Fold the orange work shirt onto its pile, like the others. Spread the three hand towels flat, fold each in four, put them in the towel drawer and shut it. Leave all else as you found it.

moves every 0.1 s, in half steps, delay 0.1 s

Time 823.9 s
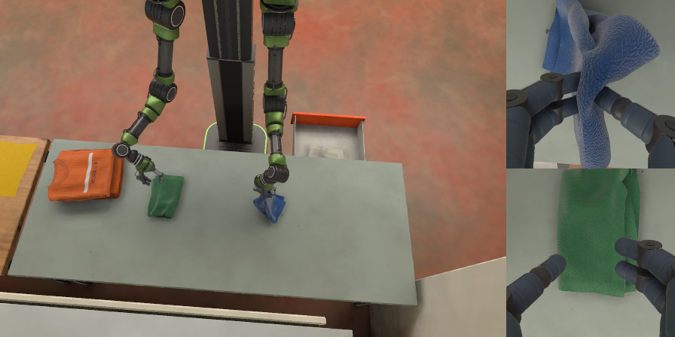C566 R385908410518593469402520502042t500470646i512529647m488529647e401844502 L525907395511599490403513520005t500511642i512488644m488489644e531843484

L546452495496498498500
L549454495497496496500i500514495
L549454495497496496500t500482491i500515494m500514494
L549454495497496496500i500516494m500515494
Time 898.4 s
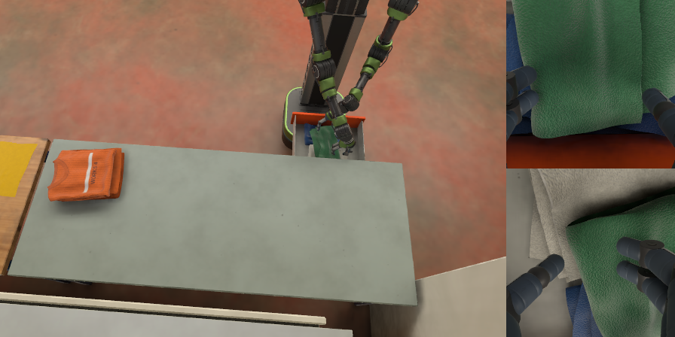C566 R637971484484599496402484509046t500468646i512531647m488530647e600871557 L623972523488595470401491511093t500556646i512446647m488446647e688894609

R498486504i500501500m500501500 L499486502
R498470504t500497500i500503500m500503500 L500470504501500498500
R498450504499500497500 L501448507
R498436504t500497500i500503500m500504500 L501434510499498497500
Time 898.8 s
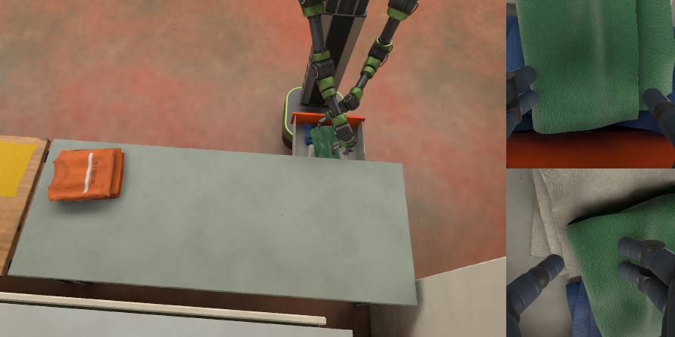C566 R637967484484599496402485509049t500466646i512532647m488532647e598875561 L623968523489595470401492511093t500556646i512446647m488446647e689894610

R494428503499500497500t500496500i500504500m500504500 L502428513
R487424502499500497500i500504500m500504500 L502428513
R477424504498500495500t500494500i500506500m500506500 L504436514496500498500
R472426505497500494500t500497500i500504500m500504500 L503442515495500497500
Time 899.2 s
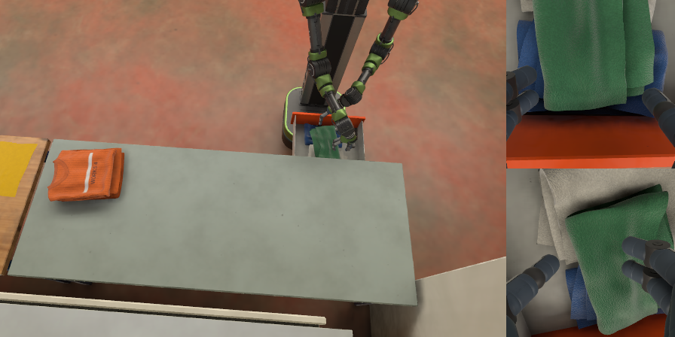C566 R635954484487599495401487509058t500462646i512537647m488537647e594880567 L624955525490595469401493511093t500556646i512446647m488446647e691894614

R466428504497500494500t500493500i500507500m500507500 L503448515492500498500
R463430505497500494500t500497500i500504500m500504500 L502452517492498498500
R463430505497500494500t500492500i500508500m500508500 L505454516492498498500
R462430507497500494500t500496500i500504500m500504500 L504454518494500499500
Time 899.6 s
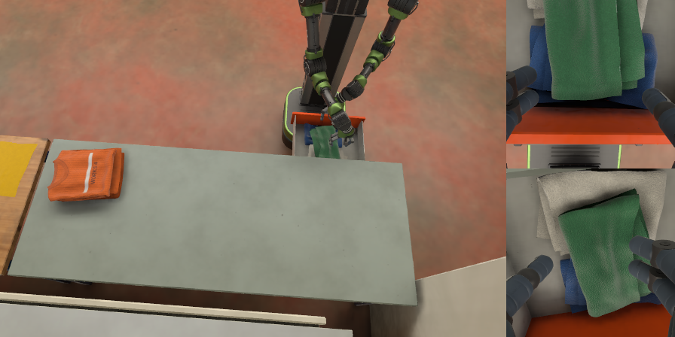C566 R629941484491599493401492509069t500456646i512543647m488543647e590883572 L624946528492593465401495510093t500556646i512446647m488446647e694893618

R463430505497500494500t500491500i500509500m500509500 L505454516494500499500
R463432505497500494500t500496500i500504500m500504500 L503454515494500499500
R470442504t500493500i500507500m500507500 L502462513495498497500
R476456503497500496500 L500470512495498497500
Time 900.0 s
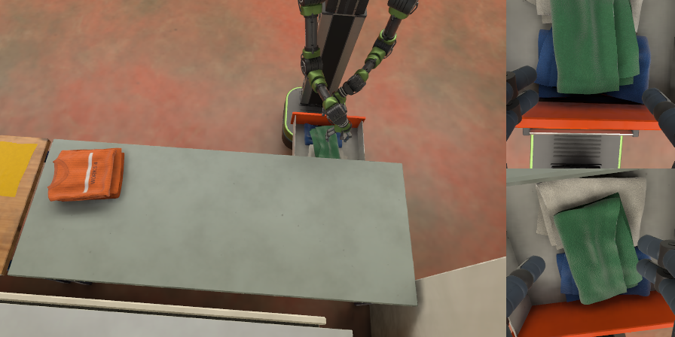C566 R623929485495599490401496509083t500449646i512549647m488549647e586885575 L625938530492592461401496510093t500556646i512446647m488446647e697893620

R486474504 L501482507
hold
hold
hold
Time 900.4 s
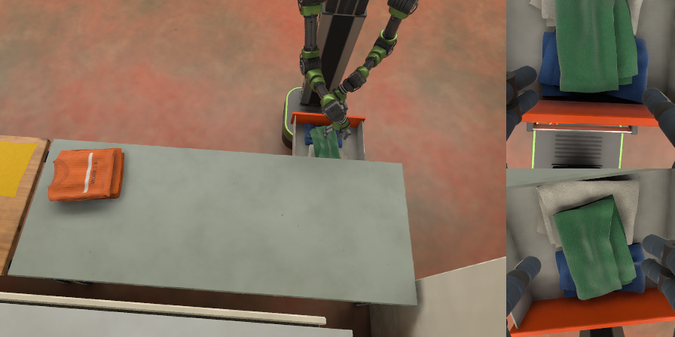C566 R621926485496599490400497509090t500446646i512553647m488553647e586885575 L625936531493591460400497509093t500556646i512446647m488446647e697892621

R490500501501498498500 L494510499502500496500
R478498502500498496500 L486520497504498493500t500494500i500504500m500504500
R463498500499498493500 L475534491506496485500t500497500i500503500m500503500
R453498502499500490500 L468544487509494480500t500492500i500508500m500509500
R446500503498500487500 L464552487510494478500t500497500i500503500m500503500
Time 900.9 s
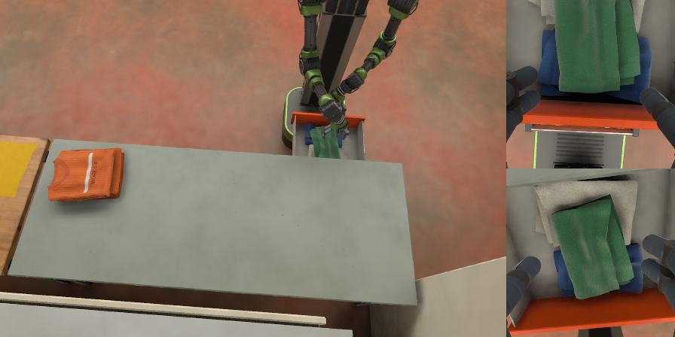C566 R617926485499599490400500508090t500446646i512553647m488553647e583886576 L623941530499593462400503508087t500552646i512448647m488448647e694894615

R444500502498498487500 L464554487511492476500t500489500i500508500m500508500
R444500502498498487500 L464554487511492476500t500495500
R446498503500498488500 L464554487511492476500t500488500i500512500m500512500
R446498503500500487500 L464554487510494478500t500489500i500512500m500512500
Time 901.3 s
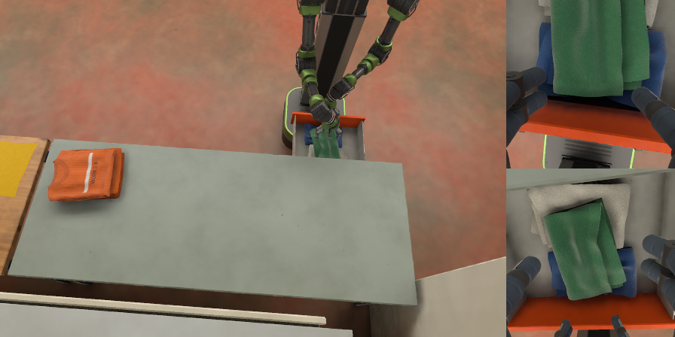C566 R608926485507599489401508508090t500446646i512553647m488553647e579887578 L617951527515594469402517504071t500544646i512456647m488456647e685894604

R446498503500500488500 L466554488510494478500t500497500i500502500m500502500
R451500503500498488500 L469556490511494481500t500488498i500509499m500509499
R458500502499498490500 L474560490510494482500t500495500i500505500m500505500
R474498502 L486568492i500505500m500505500
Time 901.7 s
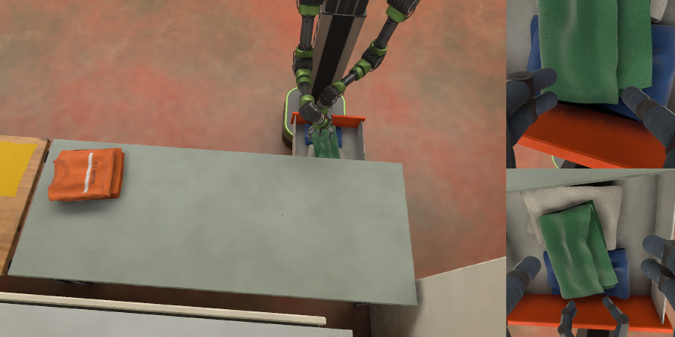C566 R598926485515598489401515507090t500446646i512553647m488553647e575887578 L611961525529593476405530502052t500534645i512465646m488465646e674893594

R488498500 L498570495t500498500i500505500m500505500
L513558500t500496500m500503500
L519538499t500487497i500509498m500509498
L516520500t500497500i500502500m500502500
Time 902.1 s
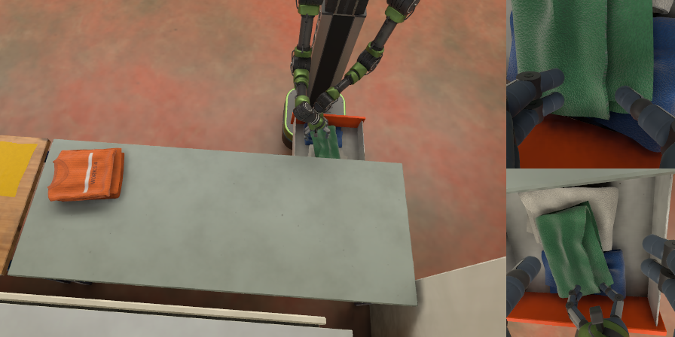C566 R596926485517598488402517507090t500446646i512553647m488553647e574887578 L611972524532592478406533501042t500529645i512470646m488470646e671892592

Lt500502500
hold
Lt500504501
hold
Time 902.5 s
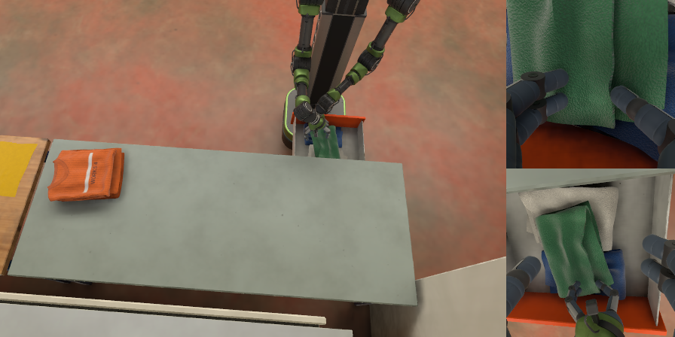C566 R596926485516598488402517507090t500446646i512553647m488553647e574887578 L612974524532592478406533501039t500528645i512472646m488472646e672892592

hold
L499500502
L496504503
R501498503 L496508503
L497510501
L502508501
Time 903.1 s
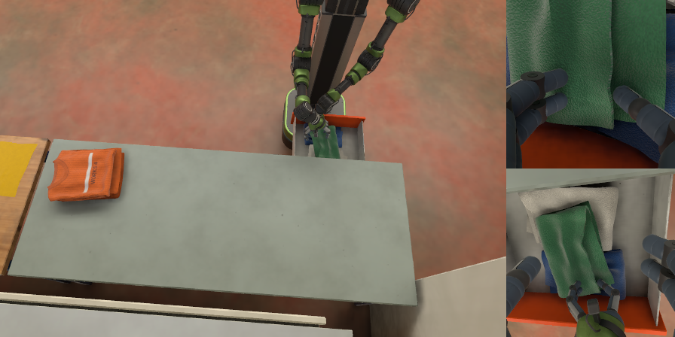C566 R596926485516598488402517507090t500446646i512553647m488553647e574887578 L612975524532592478406533501040t500529646i512472646m488472646e671892592

L506504501
L511502501
L513502500
L515500501
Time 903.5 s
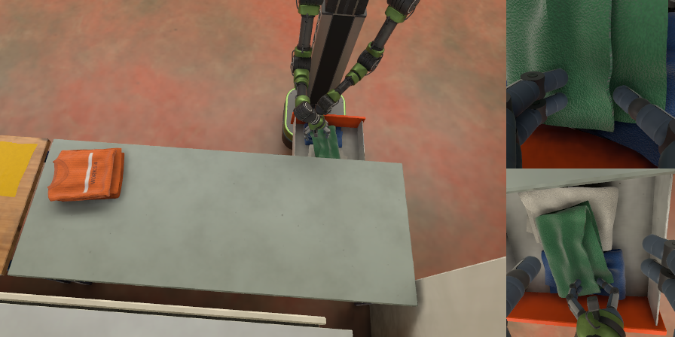C566 R596926485516598488402517507090t500446646i512553647m488553647e574887578 L612976524532592478406533501040t500529646i512472646m488472646e672892592

L515498501
L515496501
L516496500
L516496500
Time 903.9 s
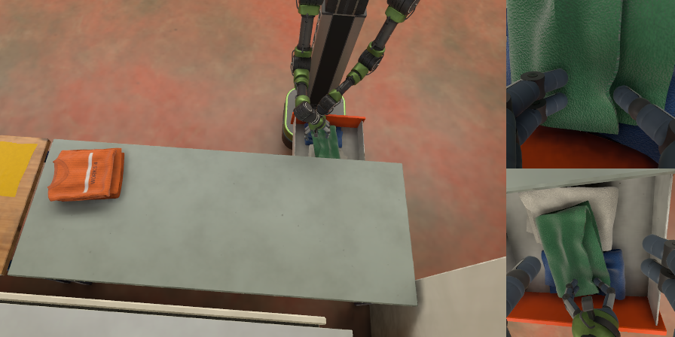C566 R596926485516598488402517507090t500446646i512553647m488553647e574887578 L615976523532592478406533501040t500529646i512472646m488472646e673893593

L513496500
L509496500
hold
Lt500501500
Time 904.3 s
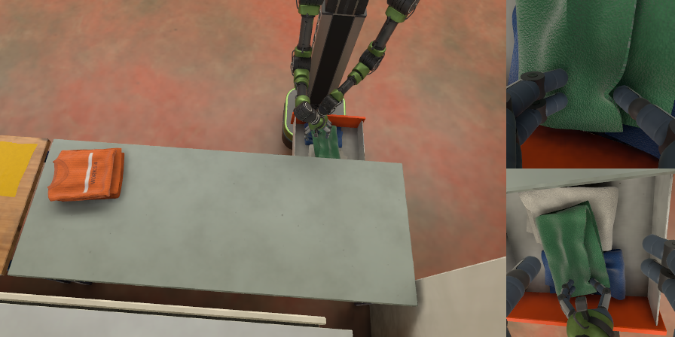C566 R596926485516598488402517507090t500446646i512553647m488553647e574887578 L617976523532592478406533501040t500529646i512472646m488472646e674893594

L502498501t500501500
Lt500500499
Lt500499500
hold
Lt500498500i500502500m500502500
L499500502t500493498i500506499m500506499
L496500503t500484495i500513497m500513497
L495500502t500476491i500519494m500519494
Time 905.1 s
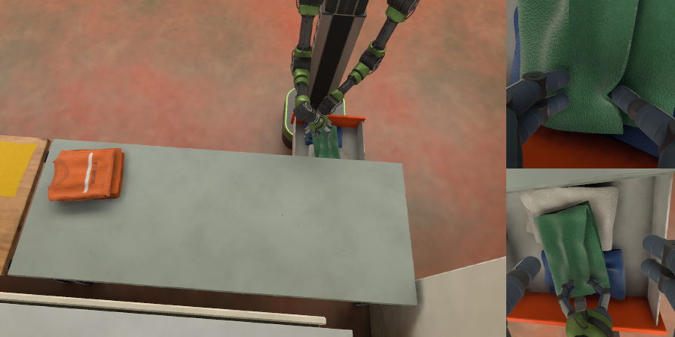C566 R596926485516598488402517507090t500446646i512553647m488553647e574887578 L617976523532592478406533501029t500523644i512477646m488477646e674893594

L495500502t500477491i500519494m500519494
L495500502t500484494i500514496m500514496
L495500502t500513508i500491505m500491505
L495498502t500517509i500489506m500488506
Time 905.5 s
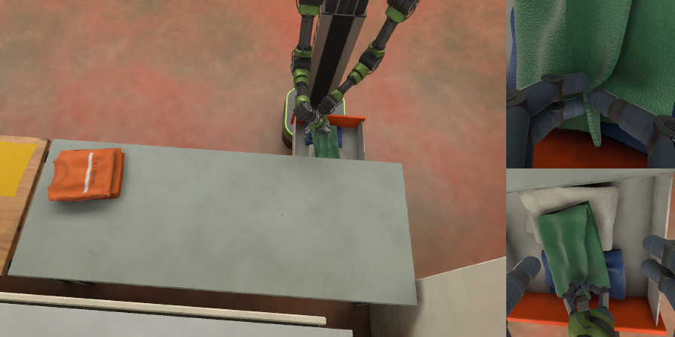C566 R596926485516598488402517507090t500446646i512553647m488553647e574887578 L616976523532592478406533501000t500507639i512489643m488490643e674893593

L495498502t500514507i500492504m500491504
L495500502t500500501i500501500m500501500
L495500502t500489496i500509497m500509497
L495500502t500496498i500503499m500502499
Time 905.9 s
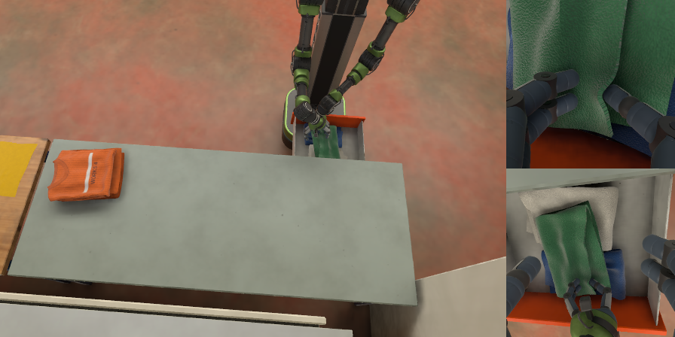C566 R596926485516598488402517507090t500446646i512553647m488553647e574887578 L615976523532592478406533501015t500516645i512484646m488484646e673893593

L495500502t500491496i500508498m500507498
Lt500501502i500500502m500499502
L497500501t500500502i500502501m500501501
Lt500501503i500502502m500501502
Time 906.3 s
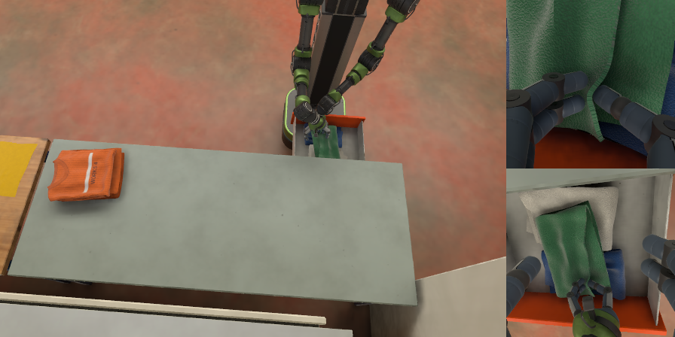C566 R596926485516598488402517507090t500446646i512553647m488553647e574887578 L614976523532592478406533501008t500512644i512488646m488487646e672893592

Lt500498501i500504500m500504500
Lt500496500i500505500m500504500
Lt500495500i500506500m500505500
Lt500495500m500504500
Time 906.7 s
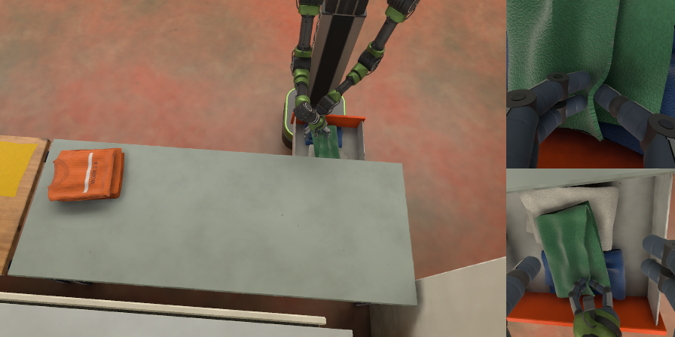C566 R596926485516598488402517507090t500446646i512553647m488553647e574887578 L614976523532592478406533501001t500510645i512492647m488491646e672892592

Lt500495500i500505500m500504500
Lt500494500i500507499m500505500
Lt500493500m500506500
L501496503t500498499i500505499
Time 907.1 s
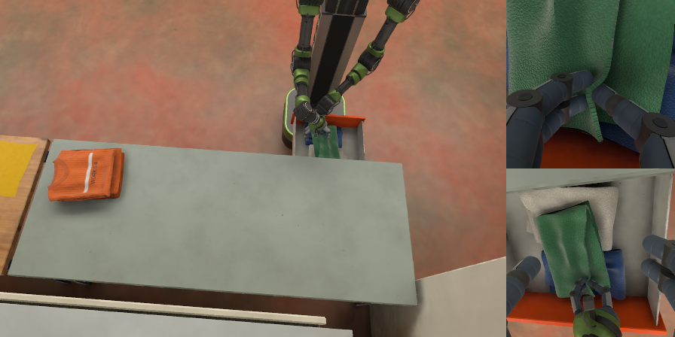C566 R596926485516598488402517507090t500446646i512553647m488553647e574887578 L614976523532592478406533501000t500508647i512493649m488493648e672892592

L499494502t500493497i500507497m500505498
L496488503t500482491i500516493m500513494
L494486503t500473485i500523489m500520490
L489484503t500469481i500526486m500523487
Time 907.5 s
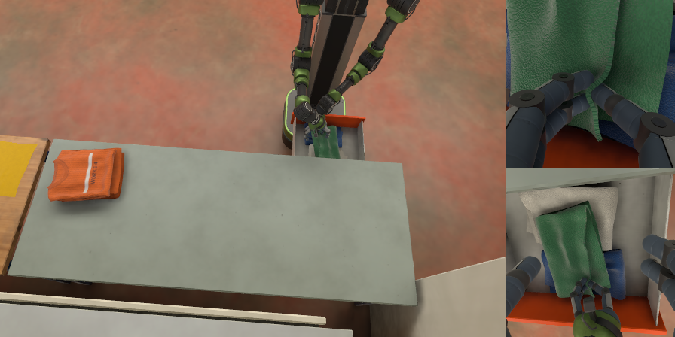C566 R596926485516598488402517507090t500446646i512553647m488553647e574887578 L613975523532592478406533501000t500507647i512495648m488494648e672893592

L486484501
L483486502
L483488502t500472483
L482492504
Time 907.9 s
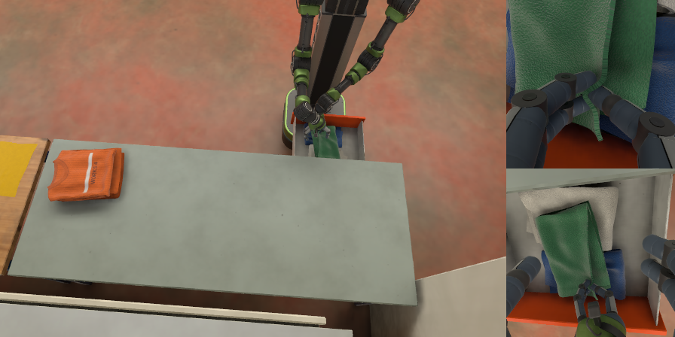C566 R596926485516598488402517507090t500446646i512553647m488553647e574887578 L610972524532592478406533501000t500505646i512496648m488495647e671892592

L482494504
L487496502
hold
hold
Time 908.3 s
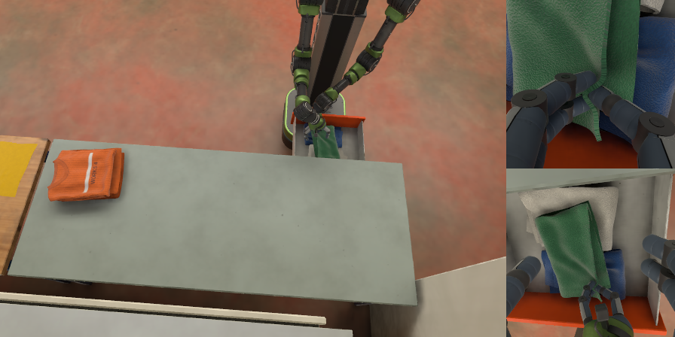C566 R596926485516598488402517507090t500446646i512553647m488553647e574887578 L608972524532592478406533501000t500505646i512496648m488495647e669892591

hold
L504492502501500503500
L509486500499502506500
L514476499500502512500
L519468499501502514500
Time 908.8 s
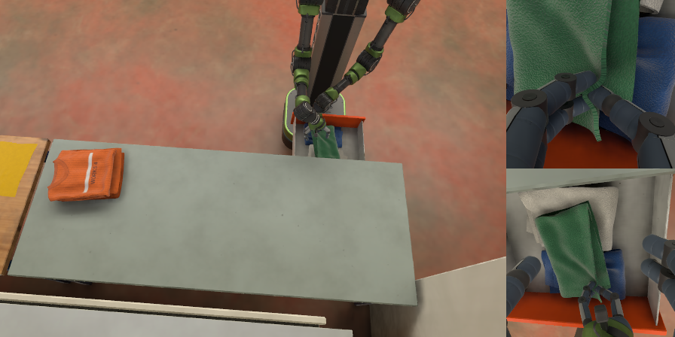C566 R596926485516598488402517507090t500446646i512553647m488553647e574887578 L608970524530593478405531502000t500505646i512496648m488495647e672892592

L520464497500504516500
L524464497500504516500
L525466496502504517500
L526466494502504517500
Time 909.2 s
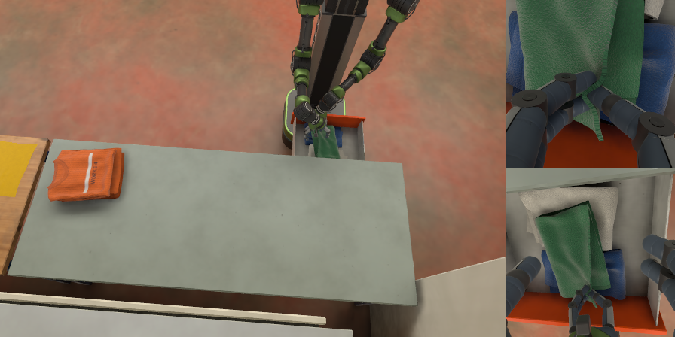C566 R596926485516598488402517507090t500446646i512553647m488553647e574887578 L612964523520595478402521504000t500505646i512496648m488495647e678894597

L528468495502504517500
L528470495500504516500t500473483
L525476496500502513500
L518482496500502512500
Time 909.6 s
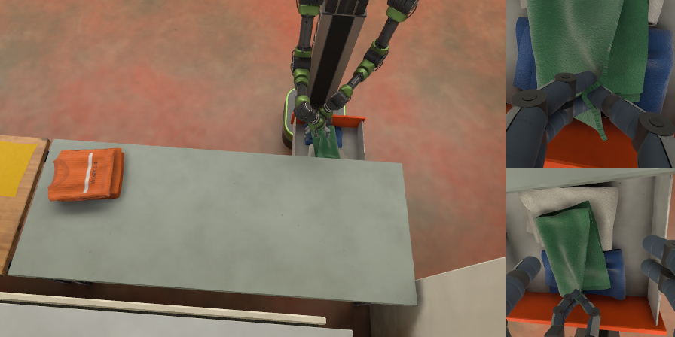C566 R596926485516598488402517507090t500446646i512553647m488553647e574887578 L616959522509597478401511506000t500505646i512496648m488495647e682894601

L512488500
hold
hold
hold
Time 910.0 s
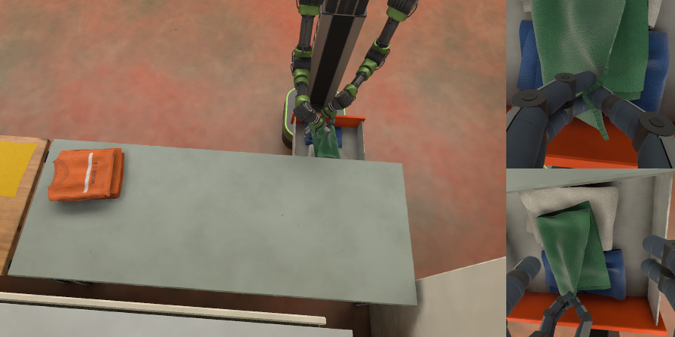C566 R596926485516598488402517507090t500446646i512553647m488553647e574887578 L618957521505598479400507507000t500505646i512496648m488495647e683894602

L495506502499500497500
L487512502499498493500
L480518503498498487500
L473524503497496485500
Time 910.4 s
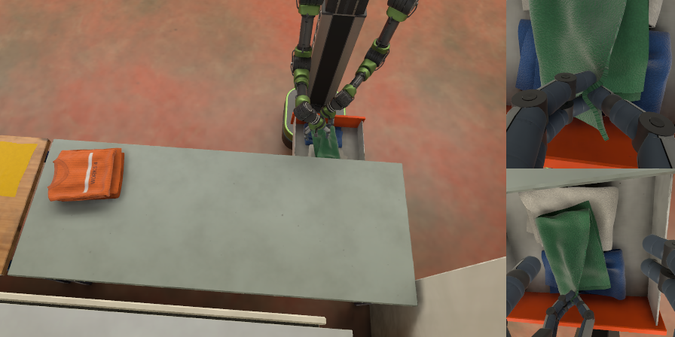C566 R596926485516598488402517507090t500446646i512553647m488553647e574887578 L616959521509597478401510506000t500505646i512496648m488495647e682894600

L470528504498496483500
L469530503498496483500
L470530504499496481500
L472532505498496483500
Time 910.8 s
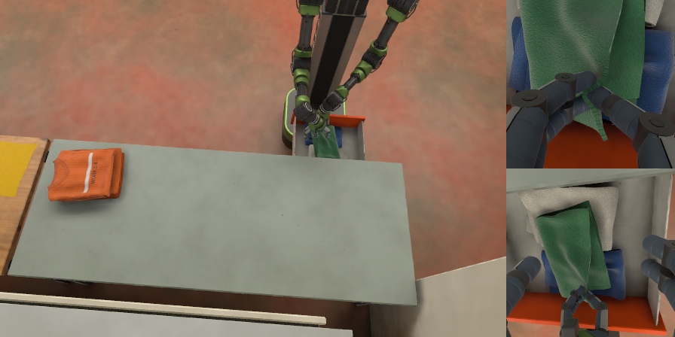C566 R596926485516598488402517507090t500446646i512553647m488553647e574887578 L611964522520595478402522504000t500505646i512496648m488495647e676893595

L473532503498496483500
L476534503498496483500i500523487
L476534503500496484500
L477534504500498484500
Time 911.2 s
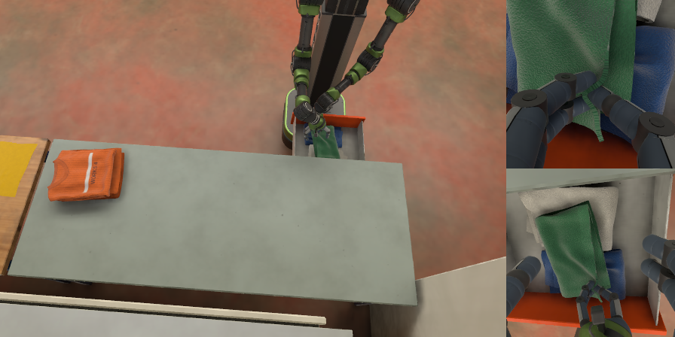C566 R596926485516598488402517507090t500446646i512553647m488553647e574887578 L607971522531592478405532501000t500505646i512496648m488495647e669892590

L482528504
L486522504
hold
hold
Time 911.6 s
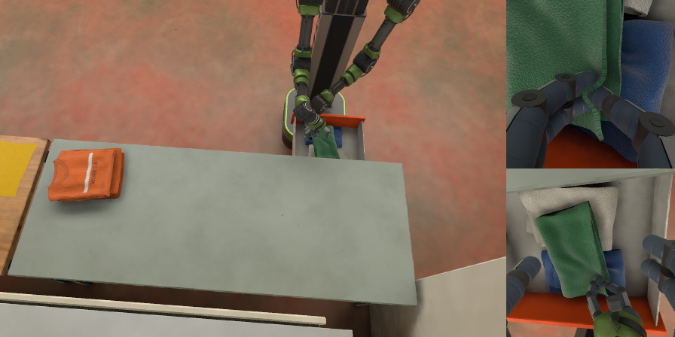C566 R596926485516598488402517507090t500446646i512553647m488553647e574887578 L604975522536591478407537501000t500505646i512496648m488495647e664890587

L499500502
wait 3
Lt500476485i500521489m500519490
Lt500487492i500510493m500509494
Lt500502498i500497498m500498499
Lt500507500i500493499m500494500
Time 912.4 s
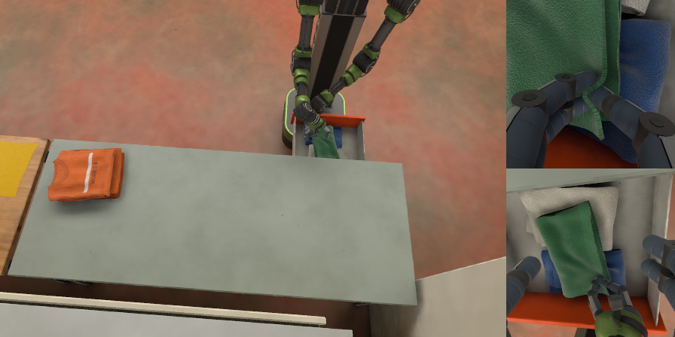C566 R596926485516598488402517507090t500446646i512553647m488553647e574887578 L604975522535591478407536501000t500505645i512496647m488495647e663890587

Lt500508501i500492500m500493501
Lt500506501i500494500m500494500
Lt500502500i500497500m500497500
Li500499500m500499500
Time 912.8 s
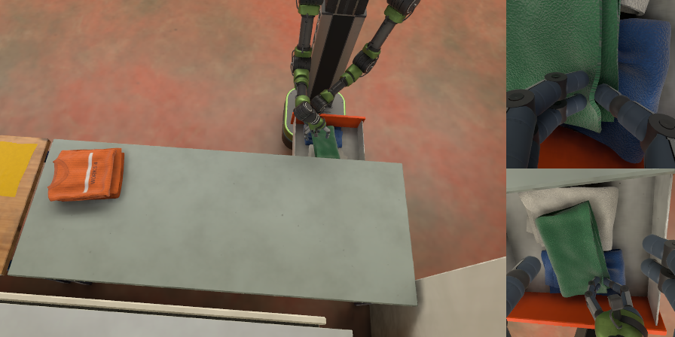C566 R596926485516598488402517507090t500446646i512553647m488553647e574887578 L604975522535591478407536501008t500513646i512488647m488488647e663890587

Lt500502500i500499500m500498500
L497498501500500504500t500502500
L495498502501500507500t500504500i500496500m500496500
L492498502500502509500
L493496501500502509500t500505500i500495500m500495500
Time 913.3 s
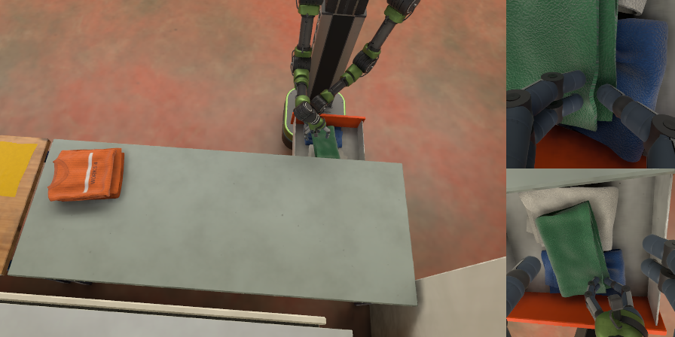C566 R596926485516598488402517507090t500446646i512553647m488553647e574887578 L603975522533592478406534501013t500515646i512486647m488486647e664890587

L492496502500502509500i500496500
L494498503500502509500t500506500i500495500m500495500
L494498503500502509500t500504500i500496500m500496500
L495498502501502510500t500505500i500494500m500495500
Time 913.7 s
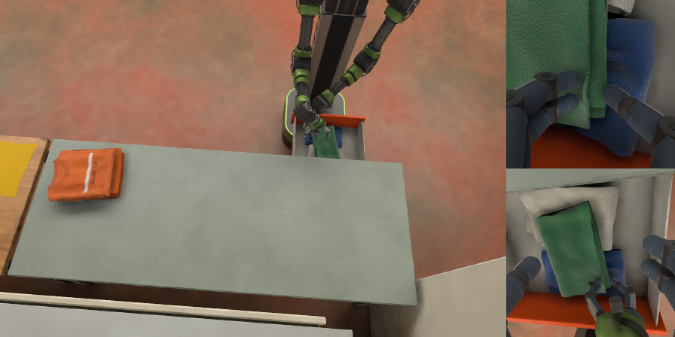C566 R596926485516598488402517507090t500446646i512553647m488553647e574887578 L601975523528593477404529502023t500521646i512481647m488481647e666891588

L493498501501502510500i500496500m500496500
L495498502
L496498503
hold
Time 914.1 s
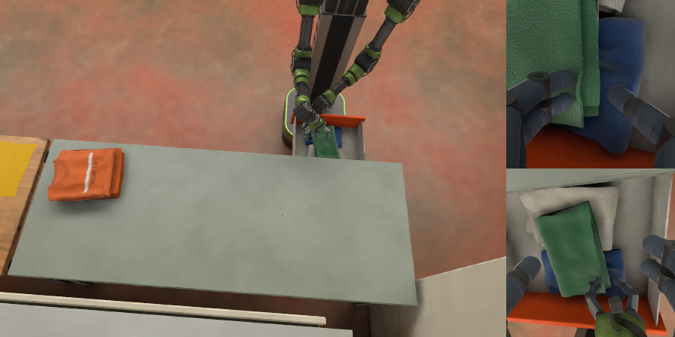C566 R596926485516598488402517507090t500446646i512553647m488553647e574887578 L600975523523595478403524503031t500525646i512476647m488477647e666891588

hold
hold
L503484499500500504500
L508468498499502506500t500499500i500501500m500501500
L521448491497502510500
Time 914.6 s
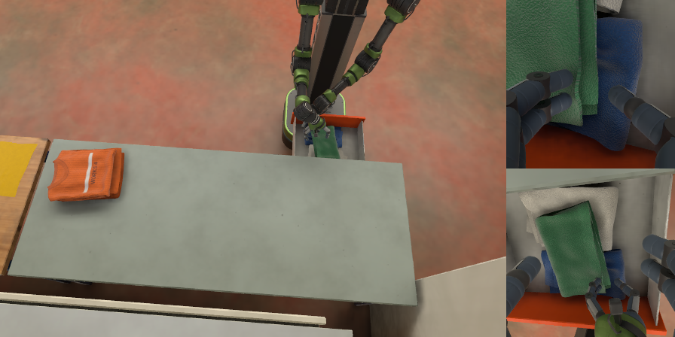C566 R596926485516598488402517507090t500446646i512553647m488553647e574887578 L600973522521595478403522504031t500525646i512476647m488476647e668891589

L535440482498502512500
L551446473497502510500t500495499i500504499m500504499
L562462466497502505500t500497500i500503500m500504500
L571478461t500493498i500506499m500506499
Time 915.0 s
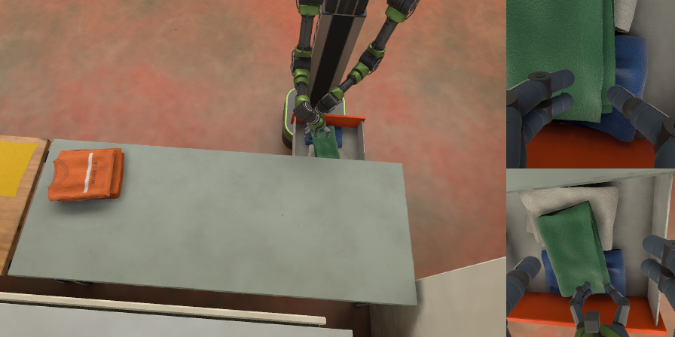C566 R596926485516598488402517507090t500446646i512553647m488553647e574887578 L608964518515596476401516505025t500521645i512479646m488479646e675893593

L575486459499500502500t500498500i500502500m500502500
L577490460498500504500t500496499i500503499m500503499
L577490460496500503500t500491497i500507498m500507498
L575492459t500499500i500501500m500501500
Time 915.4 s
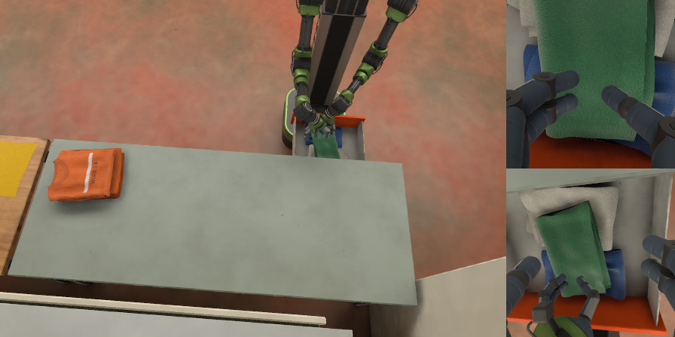C566 R596926485516598488402517507090t500446646i512553647m488553647e574887578 L621961510513596475401514505016t500516644i512483645m488483646e679894595

L575492459497500501500t500493498i500506499m500506499
L576498457t500503502i500498501m500498501
L574504456497500501500t500495499i500504499m500504499
L571512454498500499500t500503502i500500501m500500501
